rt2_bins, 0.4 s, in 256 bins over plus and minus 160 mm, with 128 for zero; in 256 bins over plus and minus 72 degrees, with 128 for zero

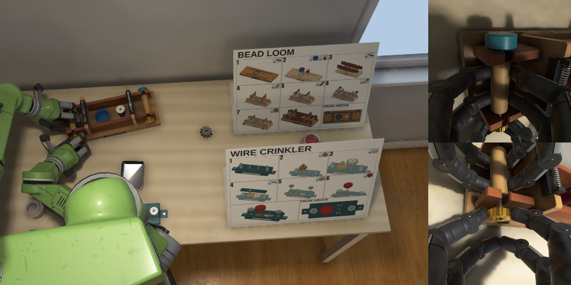R 501 -132 37, 59 -46 -67, -15 -87 47, 21, tips 19 -18 146, 18 18 146, -18 5 141, -18 -6 141. L 575 -140 47, -8 -48 -87, -15 -86 49, 15, tips 18 16 145, 18 -15 145, -18 -15 145, -18 16 146. Base. Camera -194 -292 1469, 34 -15 -93, -40 -91 0

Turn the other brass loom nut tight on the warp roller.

0 128 133 127 201 117 124 243 128 129 128 128 126 128 128 128 128 128 128 128 128 129 127 104 132 128 254 128 128 128 128 128 128 128 128 128 128 128 128 128 128 128
